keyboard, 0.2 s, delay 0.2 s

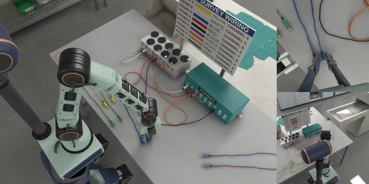R 27 1106 461, 0 100 0, 94 0 34, 23. Base. Camera 1134, -2 84 55, 100 2 0

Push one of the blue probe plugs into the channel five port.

> f2
